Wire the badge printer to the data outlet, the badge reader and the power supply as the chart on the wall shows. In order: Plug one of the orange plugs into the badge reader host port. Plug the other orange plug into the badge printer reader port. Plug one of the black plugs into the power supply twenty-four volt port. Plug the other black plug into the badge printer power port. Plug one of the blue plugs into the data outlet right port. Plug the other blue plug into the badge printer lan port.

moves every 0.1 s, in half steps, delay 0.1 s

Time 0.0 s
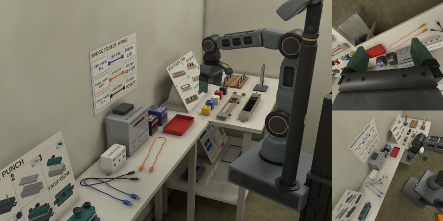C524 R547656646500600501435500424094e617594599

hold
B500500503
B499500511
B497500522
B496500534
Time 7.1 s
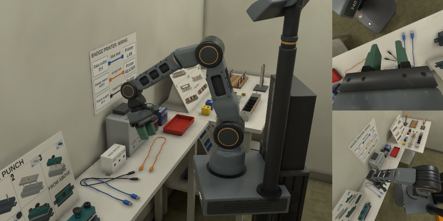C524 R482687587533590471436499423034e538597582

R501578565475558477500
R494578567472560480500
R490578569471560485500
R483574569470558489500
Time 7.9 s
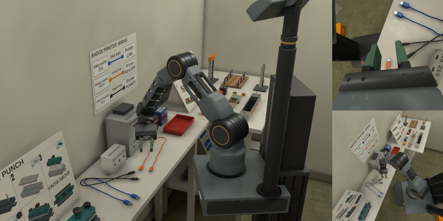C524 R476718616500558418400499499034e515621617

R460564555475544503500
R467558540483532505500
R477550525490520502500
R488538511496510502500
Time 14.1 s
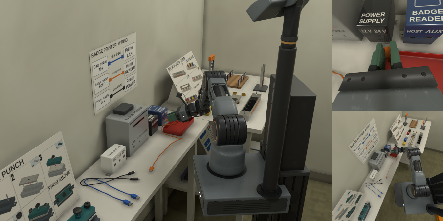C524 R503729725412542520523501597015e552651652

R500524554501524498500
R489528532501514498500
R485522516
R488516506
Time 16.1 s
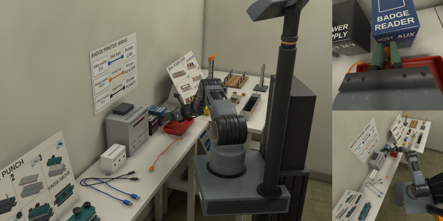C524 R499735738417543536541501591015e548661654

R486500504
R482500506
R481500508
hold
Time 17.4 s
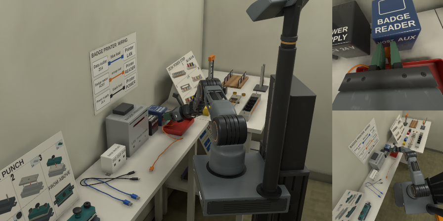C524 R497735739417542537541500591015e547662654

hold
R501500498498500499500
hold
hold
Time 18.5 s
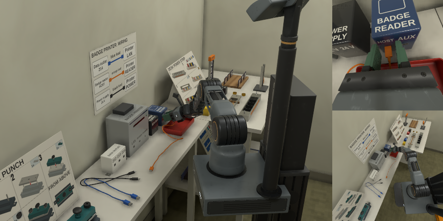C524 R497735739417543536540501591034e548662654

R506468487502496501500
R505464471502488501500
R499466448500478500500
R492474421500466500500
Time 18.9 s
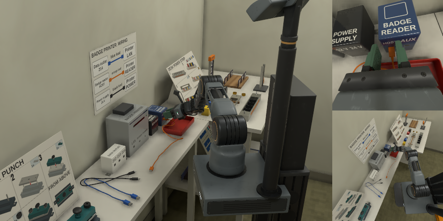C524 R498729736416542534537500593034e548655653

R483486394500452500500
R477498373500442500500
R474506363500438500500
R474508361500436500500
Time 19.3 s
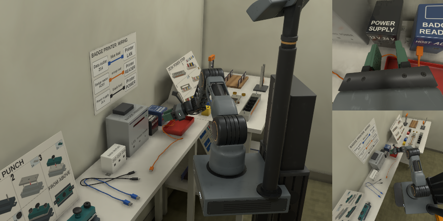C524 R495726715410542506507500600034e548647650

R478508359500436500500
R478506359500436500500
R480506360500434500500
R480508363500434500500
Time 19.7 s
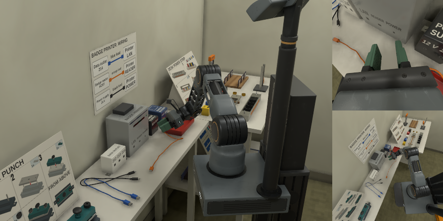C524 R490727686416543467463499593034e543642648

R481508361497436500500
R484508361497436500500
R484508364500436500500
R486510368500436500500
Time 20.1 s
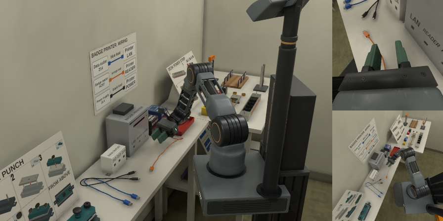C524 R486729657439542433426500567034e533639644

R488516382500442500500
R490524402498452499500
R491532428498466499500
R495536452500478500500
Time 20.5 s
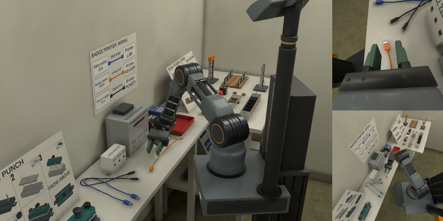C524 R483732633471542414405500532034e521639637

R499532476500488500500
R501524493
R500514500
hold
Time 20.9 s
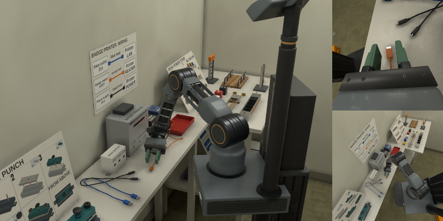C524 R482738626480542411402500522034e516644636

hold
hold
R500506497
R501512493500498500500
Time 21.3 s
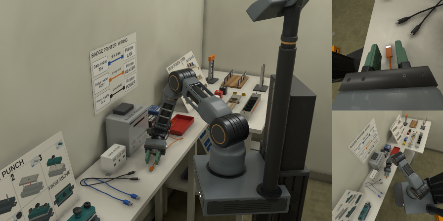C524 R482739626480542412402500522034e516644636

R499516492
R499514494
R501510496
hold
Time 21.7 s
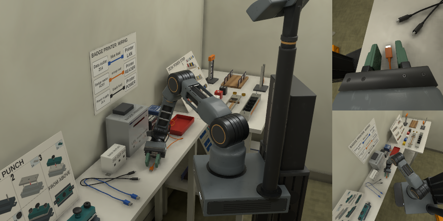C524 R482742625481542411402500521034e515646637

hold
hold
R500500500501498498500
R500504500
R498508499
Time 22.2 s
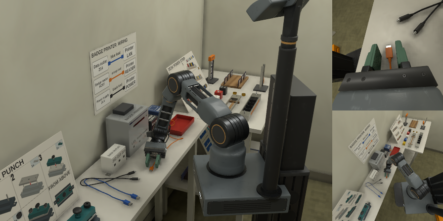C524 R482742625482543411402500520034e515647637

R498508499
R500508500
R500508500
R500500500
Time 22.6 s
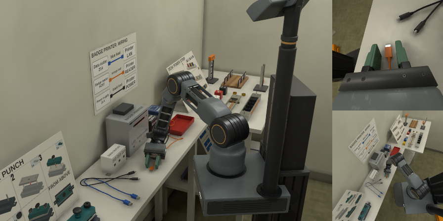C524 R482744625482543411402500520034e514648637

hold
hold
hold
hold
hold
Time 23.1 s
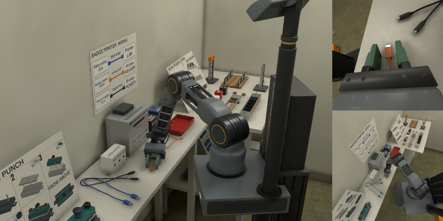C524 R482744625482543412402500520034e514647637

R500500500500500500466
hold
hold
hold
hold
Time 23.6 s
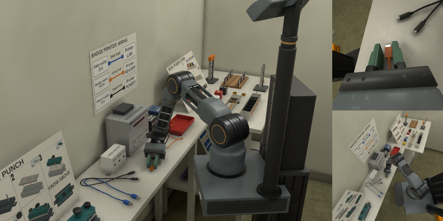C524 R482744625482543412402500520018e514647637

hold
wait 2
R500492500
R500482500
R499470504499504502500
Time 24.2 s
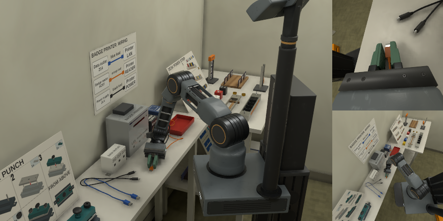C524 R482743625482543412402500520015e514647637

R498462509499510502500
R496460520500522500500
R493466531500536500500
R490474544500550500500
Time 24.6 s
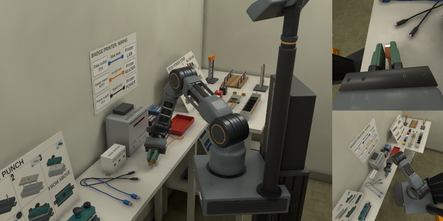C524 R482736627475543413404500528015e517641636

R490484551500558500500
R489490555500564500500
R489492558500566500500
R489492561500568500500
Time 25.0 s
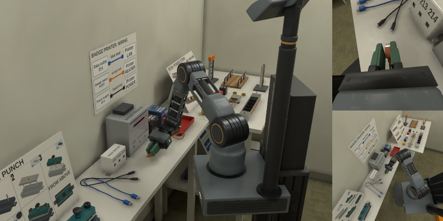C524 R479732637442543430423500564015e526635638

R492492561500568500500
R494492562500566500500
R494492562500566500500
R494492562500566500500
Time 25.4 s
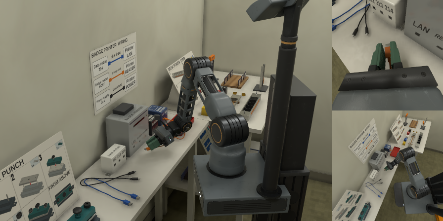C524 R478730650416543466462500593015e532631638

R495492563500568500500
R497494562500566500500
R496496559500560500500
R491506549500550500500
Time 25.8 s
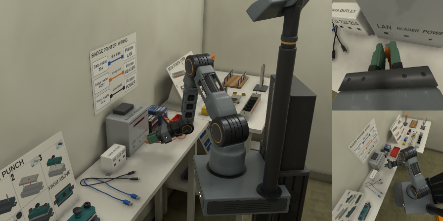C524 R477729663410542508510501600015e532627635

R487516541500540500500
R483524527500526497500
R483524517501512498500
R485520509500504500500
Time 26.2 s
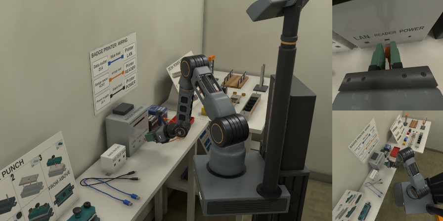C524 R475732672416543534538501592015e528629634

R488516506
hold
hold
hold
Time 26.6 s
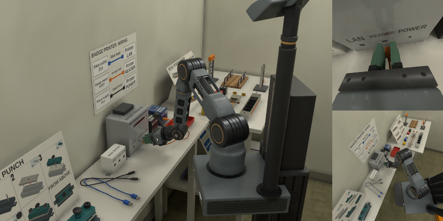C524 R473735673417543536540501592015e525632635

R500500500
R498500499
R494498495
R492498491503500500500
R489498494
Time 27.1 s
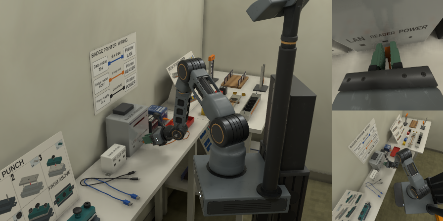C524 R472735673417543535540501592015e525632635

R489498501
R489500504
R492500504
R493500502
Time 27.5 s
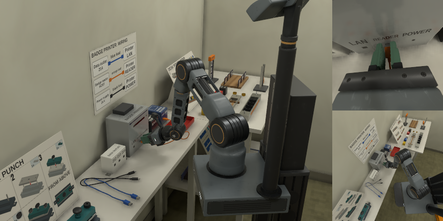C524 R470735673417543536540500592015e523632634

R493500502
R493500502
hold
hold
R491500505
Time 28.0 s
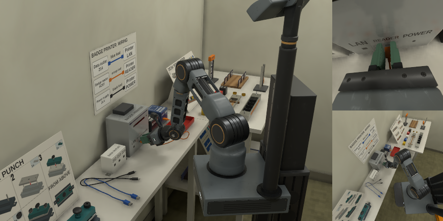C524 R470735673417543536540500592015e523632634

R487500507
R484500507
R481500508
R481500508
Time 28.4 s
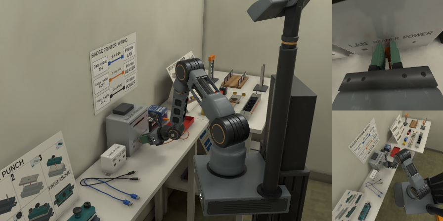C524 R469735673418544536540500592015e523632634

hold
hold
R496500502
R503500500
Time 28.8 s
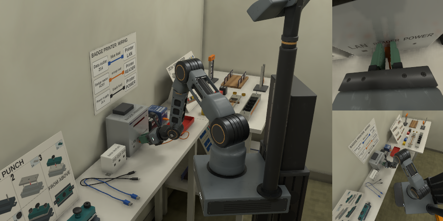C524 R468735673418544536540500592015e522632634

hold
hold
R503498497
hold
